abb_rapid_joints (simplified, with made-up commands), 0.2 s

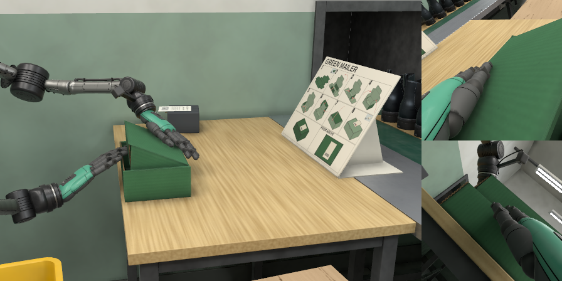R joints 44 37 -91 100 -75 -62 109, 503 -22 745, 86 16 -49, 43 31 85, 29, tips 56 104 74, 27 143 96, 5 152 103, -18 142 100, -40 124 84. L joints 63 27 -54 72 73 -55 -2, 624 47 790, -15 -28 -95, -81 58 -4, 28, tips 56 -104 74, 26 -141 100, 4 -153 102, -18 -144 97, -40 -123 85. Torso joints 200. Base. Camera 485 -1168 1211, 22 93 -29, 97 -23 0
T_ROB_R: MoveAbsJ [44.2,37.5,-90.9,99.7,-74.8,-62.3,109.2], v10, fine, tool0;
T_ROB_R: g_MoveTo 28.5;
T_ROB_R: Set_thumb [55.8,104.2,73.8];
T_ROB_R: Set_index [26.5,143.5,96.5];
T_ROB_R: Set_middle [4.7,151.9,103.3];
T_ROB_R: Set_ring [-17.8,142.3,100.2];
T_ROB_R: Set_little [-39.9,124.3,83.8];
T_ROB_L: MoveAbsJ [62.6,26.7,-53.7,71.7,73.1,-54.9,-2.5], v10, fine, tool0;
T_ROB_L: g_MoveTo 27.9;
T_ROB_L: Set_thumb [55.8,-104.1,74.0];
T_ROB_L: Set_index [26.4,-141.0,99.7];
T_ROB_L: Set_middle [4.0,-152.9,102.3];
T_ROB_L: Set_ring [-17.6,-144.4,97.2];
T_ROB_L: Set_little [-40.4,-122.5,85.0];
Set_torso [200.1];
Set_base [0.0,0.0,0.0];

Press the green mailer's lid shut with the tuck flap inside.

T_ROB_R: MoveAbsJ [43.5,37.8,-90.8,100.3,-72.9,-61.5,108.7], v60, fine, tool0;
T_ROB_R: g_MoveTo 27.1;
T_ROB_R: Set_thumb [55.9,104.6,74.0];
T_ROB_R: Set_index [26.5,142.6,97.3];
T_ROB_R: Set_middle [3.6,148.8,106.5];
T_ROB_R: Set_ring [-18.8,142.3,100.2];
T_ROB_R: Set_little [-39.9,124.5,83.7];
T_ROB_L: MoveAbsJ [59.1,28.6,-53.6,75.6,69.5,-47.4,-4.5], v80, fine, tool0;
T_ROB_L: g_MoveTo 27.4;
T_ROB_L: Set_thumb [55.8,-104.1,75.0];
T_ROB_L: Set_index [28.4,-140.0,99.7];
T_ROB_L: Set_middle [4.0,-153.0,102.2];
T_ROB_L: Set_ring [-17.6,-145.0,96.6];
Set_base [-0.1,0.0,0.0];
